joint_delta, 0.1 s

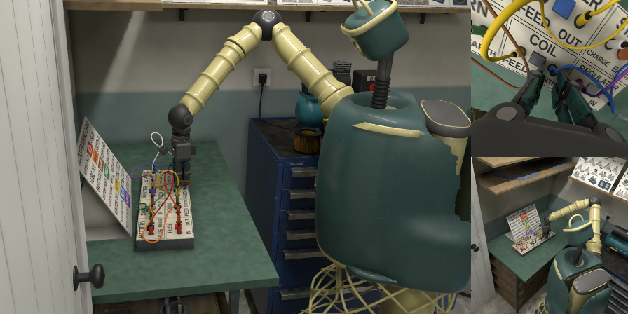R joints 133 27 35 113 -59 -52 25, 673 -130 70, -1 0 -100, 52 -86 -1, 21. Torso joints 595. Base. Camera 211 1372 813, 16 -91 -38, -98 -19 4

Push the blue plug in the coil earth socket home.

R505506508499503487498500 T499 B500500500
